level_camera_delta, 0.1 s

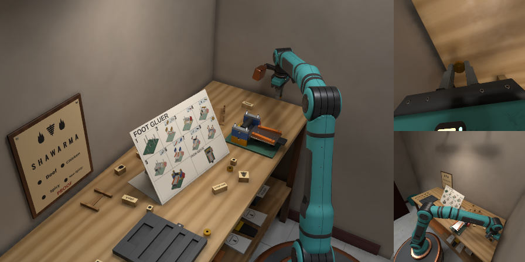R 437 1048 1784, 6 100 8, -59 10 -80, 24. Base. Camera 1110, 1 58 81, 100 -2 0

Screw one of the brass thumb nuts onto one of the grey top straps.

R472466457499502501490 B500500500
